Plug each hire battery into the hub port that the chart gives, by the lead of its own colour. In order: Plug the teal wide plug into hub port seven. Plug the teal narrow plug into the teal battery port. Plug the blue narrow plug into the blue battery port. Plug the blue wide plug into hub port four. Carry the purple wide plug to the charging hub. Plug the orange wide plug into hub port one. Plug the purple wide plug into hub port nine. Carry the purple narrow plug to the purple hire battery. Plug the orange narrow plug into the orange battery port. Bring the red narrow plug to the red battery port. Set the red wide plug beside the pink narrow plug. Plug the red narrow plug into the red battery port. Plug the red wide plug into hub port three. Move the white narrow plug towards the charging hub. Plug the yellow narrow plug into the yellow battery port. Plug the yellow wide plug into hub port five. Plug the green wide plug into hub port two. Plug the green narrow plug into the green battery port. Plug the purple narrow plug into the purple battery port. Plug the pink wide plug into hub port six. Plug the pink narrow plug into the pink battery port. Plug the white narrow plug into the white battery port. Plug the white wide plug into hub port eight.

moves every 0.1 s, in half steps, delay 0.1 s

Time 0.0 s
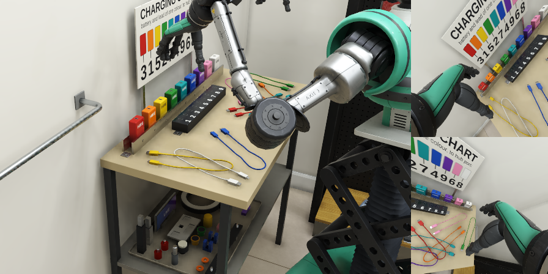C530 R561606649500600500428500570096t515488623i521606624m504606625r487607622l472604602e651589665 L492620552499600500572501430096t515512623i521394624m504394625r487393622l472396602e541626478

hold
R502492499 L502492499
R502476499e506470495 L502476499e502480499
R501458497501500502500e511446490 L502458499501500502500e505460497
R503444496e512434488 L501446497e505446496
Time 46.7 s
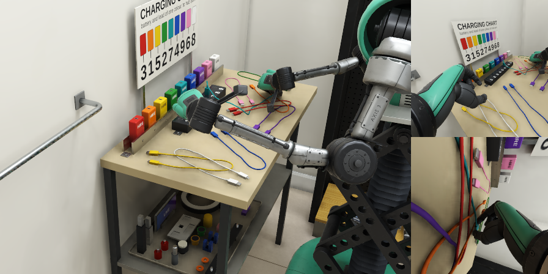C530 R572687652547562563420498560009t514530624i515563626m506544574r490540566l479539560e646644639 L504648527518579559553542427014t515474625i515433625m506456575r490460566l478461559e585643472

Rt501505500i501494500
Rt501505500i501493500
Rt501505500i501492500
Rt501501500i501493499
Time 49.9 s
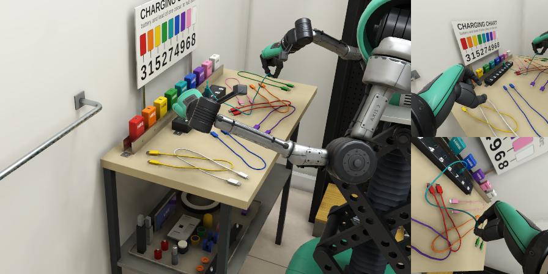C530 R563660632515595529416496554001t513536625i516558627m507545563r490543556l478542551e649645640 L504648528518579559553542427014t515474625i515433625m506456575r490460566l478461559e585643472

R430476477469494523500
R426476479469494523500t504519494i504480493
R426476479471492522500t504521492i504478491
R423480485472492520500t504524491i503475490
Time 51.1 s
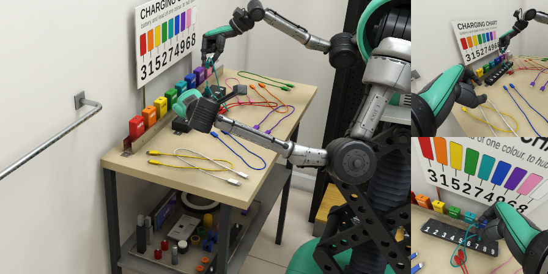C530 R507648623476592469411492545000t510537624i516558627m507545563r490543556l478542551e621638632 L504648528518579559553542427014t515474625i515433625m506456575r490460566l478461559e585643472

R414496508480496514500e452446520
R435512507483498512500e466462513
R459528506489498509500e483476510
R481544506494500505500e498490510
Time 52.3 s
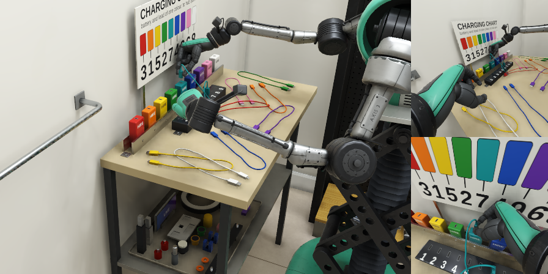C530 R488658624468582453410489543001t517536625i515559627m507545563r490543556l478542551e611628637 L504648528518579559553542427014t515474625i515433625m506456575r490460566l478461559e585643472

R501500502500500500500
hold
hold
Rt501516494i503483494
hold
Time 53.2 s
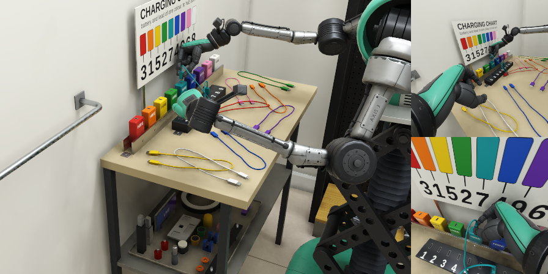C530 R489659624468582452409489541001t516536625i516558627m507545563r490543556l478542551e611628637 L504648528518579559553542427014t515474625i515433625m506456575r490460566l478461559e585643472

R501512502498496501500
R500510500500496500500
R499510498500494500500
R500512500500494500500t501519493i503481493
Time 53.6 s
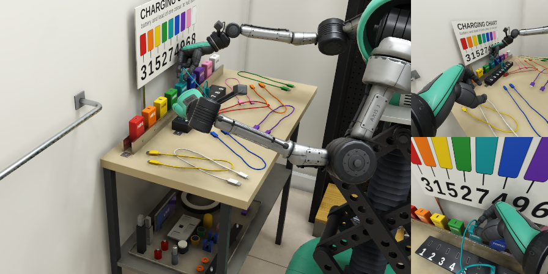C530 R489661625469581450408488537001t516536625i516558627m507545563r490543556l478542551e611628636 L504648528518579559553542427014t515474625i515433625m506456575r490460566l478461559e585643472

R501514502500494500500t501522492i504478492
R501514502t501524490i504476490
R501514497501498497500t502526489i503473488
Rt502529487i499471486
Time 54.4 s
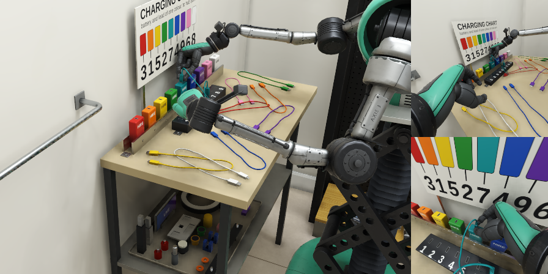C530 R489662625471581449407488534000t514537624i517558627m507545562r490543556l478542551e610627636 L504648528518579559553542427014t515474625i515433625m506456575r490460566l478461559e585643472

R502506499
R502498499
R500490500499506498500
R500480500500510500500
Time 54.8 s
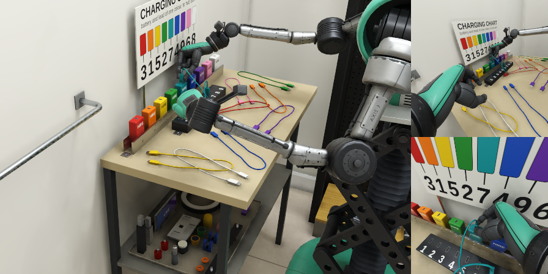C530 R489662625471581449407488534000t514537624i516558627m507545562r490543556l478542551e610627636 L503648528518579559553542427014t515474625i515433625m506456575r490460566l478461559e585643472

R502480499501508502500t504522491i503476490
Rt505515495i502484494
hold
Rt507515495
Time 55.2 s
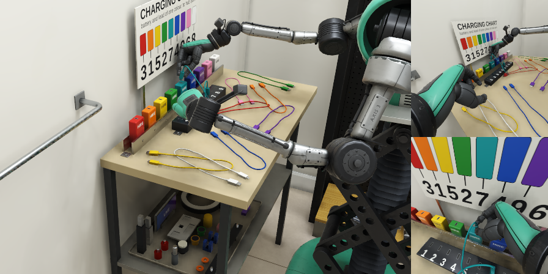C530 R489659624468581450409488539000t511537624i518558627m507545563r490543556l478542551e611628637 L504648528518579559553542427014t515474625i515433625m506456575r490460566l478461559e585643472

hold
hold
hold
R500498500498512495500
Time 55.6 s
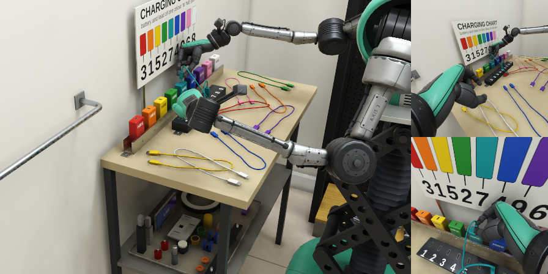C530 R489659625468581450409488539000t514536625i516559627m507545563r490543556l478542551e611628637 L504648528518579559553542427014t515474625i515433625m506456575r490460566l478461559e585643472

R500500500496522491500
R501500497495526489500
R501500497496526491500
R499498498498518495500
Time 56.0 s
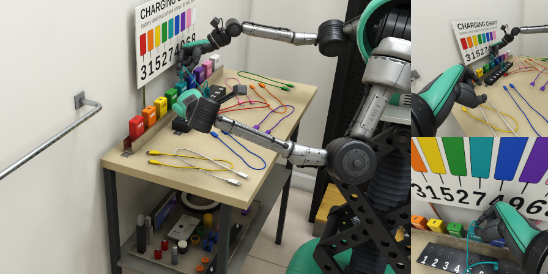C530 R489659624466581453415495552000t514536625i516559627m507545563r490543556l478542551e611629636 L504648528518579559553542427014t515474625i515433625m506456575r490460566l478461559e585643472

hold
hold
hold
hold
R503504501496490506500
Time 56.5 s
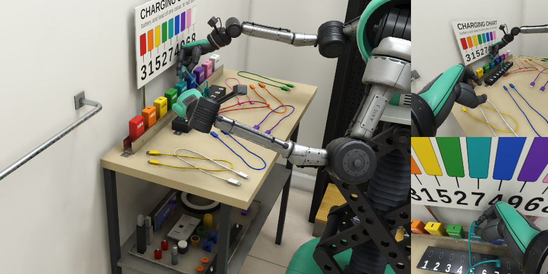C530 R489659625465582454418496557000t514536625i516559627m507545563r490543556l478542551e611629634 L504648528518579559553542427014t515474625i515433625m506456575r490460566l478461559e585643472

R503510501492482510500
R502514504t505518494i502483494
R501510502497494503500t505516495i502484495
R499508498499496503500
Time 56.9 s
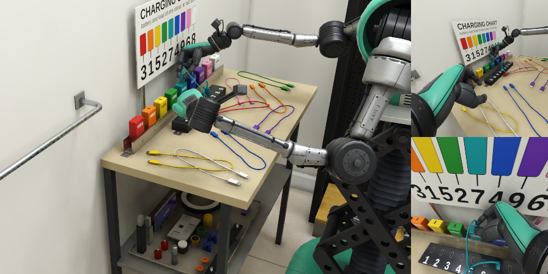C530 R489661625465578448414494550001t514536625i516559627m507545562r490543556l478542551e612630635 L504648528518579559553542427014t515474625i515433625m506456575r490460566l478461559e585643472

R499510498500494500500
R500512500500494500500t503517494i503482494
R502512504500494500500t502519493i504478492
R501514502t502522491i504476490
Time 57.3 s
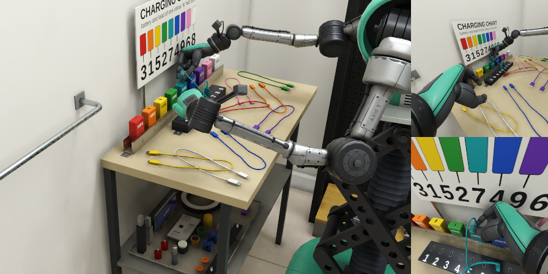C530 R489662625466577447412493547000t517537625i516560627m507545562r490543556l478542551e611629635 L504648528518579559553542427014t515474625i515433625m506456575r490460566l478461559e585643472

R501514497501498497500t501524490i504473489
Rt501526489i502470487
Rt502528487i504468485
Rt502528487
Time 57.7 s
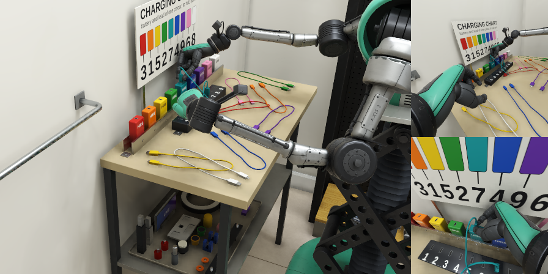C530 R489662625467578446411493545000t517538624i515560627m507545562r490543556l478542551e611629635 L504648528518579559553542427014t515474625i515433625m506456575r490460566l478461559e585643472

hold
hold
R503512497
R502512495
R502512499t501527488
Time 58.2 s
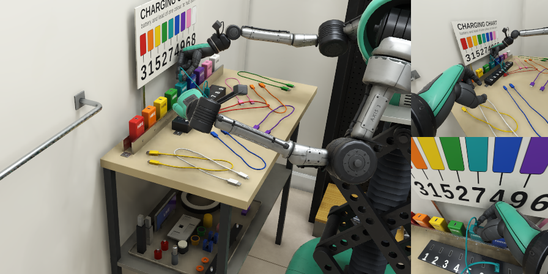C530 R489662624467578446411493545000t517539624i515560627m507545562r490543556l478542551e611629635 L504648528518579559553542427014t515474625i515433625m506456575r490460566l478461559e585643472

R503514501499498498500
R504516498
R504518494501498497500
R505518496
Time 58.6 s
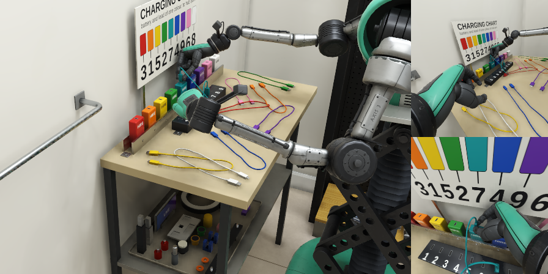C530 R489662625467577446411493545000t517539624i515560627m507545562r490543556l478542551e611629635 L504648528518579559553542427014t515474625i515433625m506456575r490460566l478461559e585643472

R504518500t499527488i506467485
hold
R503518497
hold
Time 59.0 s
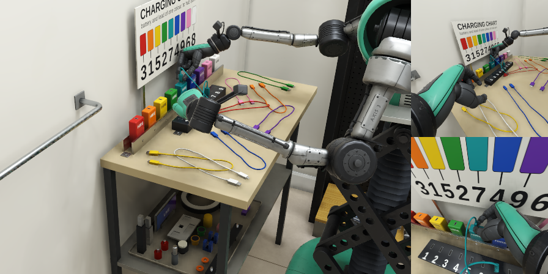C530 R489662625467577446411493544000t517539624i516560627m507545562r490543556l478542551e611629636 L504648528518579559553542427014t515474625i515433625m506456575r490460566l478461559e585643472

hold
hold
hold
hold
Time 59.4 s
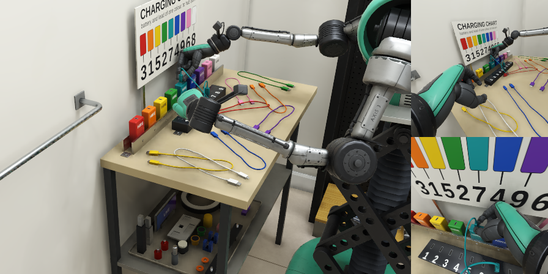C530 R489662624467577446411493544000t516539624i516560627m507545562r490543556l478542551e611629635 L504648528518579559553542427014t515474625i515433625m506456575r490460566l478461559e585643472

R503520497t502535481i508458476
R503522497t503537479i509456473
R504524498t503538479i509455473
R503524503
R504524500
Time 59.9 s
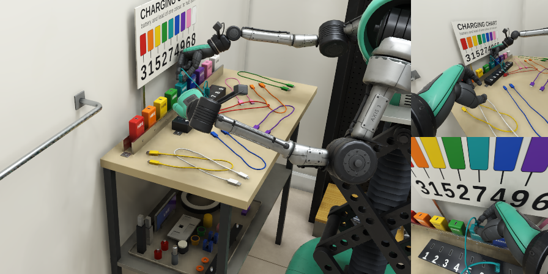C530 R489663624467577446411492544000t516540624i516561627m507545562r490543556l478542551e611629635 L504648528518579559553542427014t515474625i515433625m506456575r490460566l478461559e585643472

R504524494
R503520497
R504522500t503535480i509454473
hold
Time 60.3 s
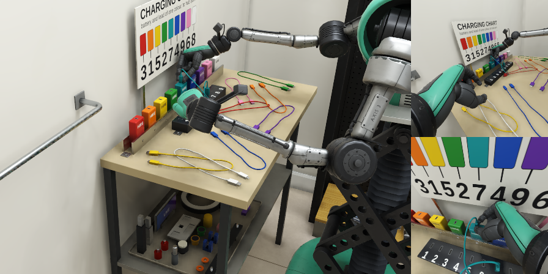C530 R489664624467577446411492544000t515540624i516561627m507545562r490543556l478542551e611629635 L504648528518579559553542427014t515474625i515433625m506456575r490460566l478461559e585643472

R502522499
hold
hold
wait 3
R502510499t500519492i504474490
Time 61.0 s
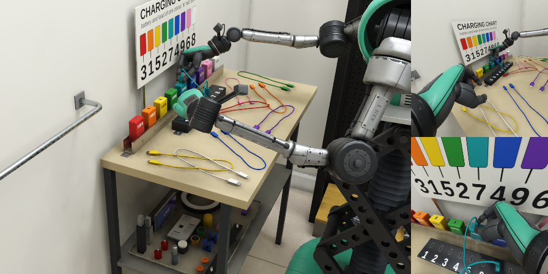C530 R489664624467577446411492544000t515541623i516561627m507545562r490543556l478542551e611629635 L504648528518579559553542427014t515474625i515433625m506456575r490460566l478461559e585643472

R502502499t500499500i500499500
R502502499i500501500
R502502499t501499500i501502500
R503496501t500499500
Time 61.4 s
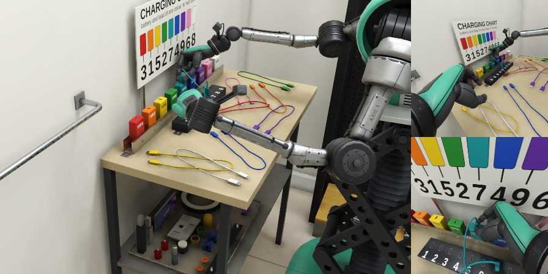C530 R489664624468578446410494544001t515538624i515564628m507545562r490543556l478542551e611629635 L503648528518579559553542427014t515474625i515433625m506456575r490460566l478461559e585643472

R504486505t500498500i500502500
R507476510t500491500i499505498m500499504r500498504l500500502
R510466513i499504497l500499503e510492522
R517452519i499501498m500499508r500498507l501497504
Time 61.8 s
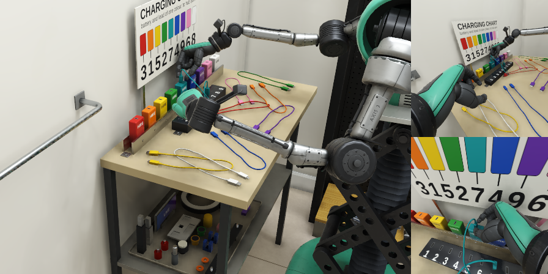C530 R490660625468578446410494544007t515533624i515567627m507544565r490542558l478542552e612629637 L503648528518579559553542427014t515474625i515433625m506456575r490460566l478461559e585643472

R521440521t500497501i500498500m500500505l501498505
R526434523m500501504r500500504l500500503
R530430522500498500500m500500502r500500502l500500503
R547446512501496502500m499500502r500500502
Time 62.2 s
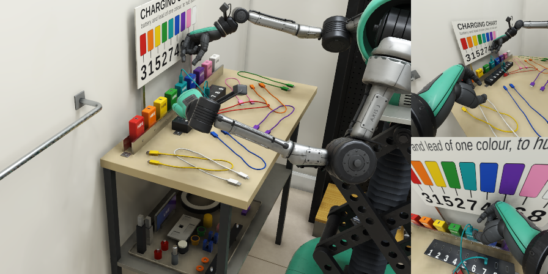C530 R495648630468578446411494544012t515529625i515567626m507544571r490541564l478540557e615627643 L504648528518579559553542427014t515474625i515433625m506456575r490460566l478461559e585643472

R563468498502494504500m499500502
R583492484502492504500m500500502r500500501l500500501
R596508474502490505500r500500501
R600518470503488507500m500500501
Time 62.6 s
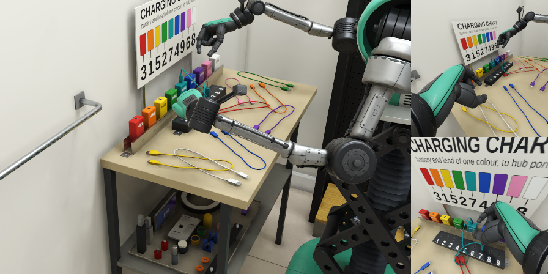C530 R510642629468578447409490540011t515529625i515566626m506544573r490541565l478539559e626630649 L504648528518579559553542427014t515474625i515433625m506456575r490460566l478461559e585643472

R600518468503488507500m500500501
R600518468502488505500
R594518470502488505500
R575514477502492505500e575490516
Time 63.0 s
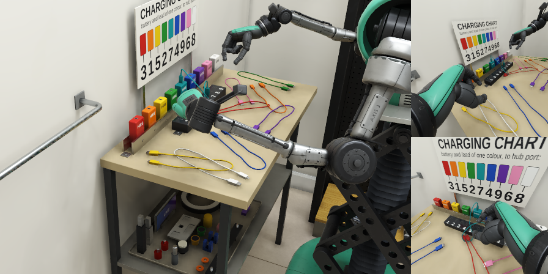C530 R530645622468578446407485533011t515529625i515566626m506544574r490541566l478539559e647634653 L504648528518579559553542427014t515474625i515433625m506456575r490460566l478461559e585643472

R552510483502494504500
R524506491
R507502497
hold
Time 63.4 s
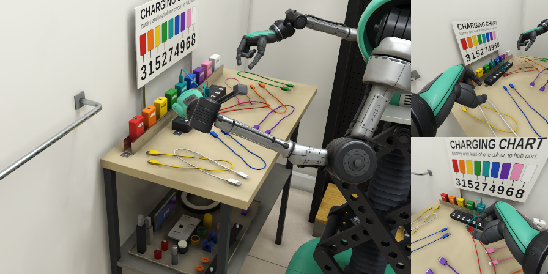C530 R540647619468578446406482529011t515529625i515566626m506544574r490540566l478539559e659633655 L504648528518579559553542427014t515474625i515433625m506456575r490460566l478461559e585643472

hold
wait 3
R500502500
hold
hold
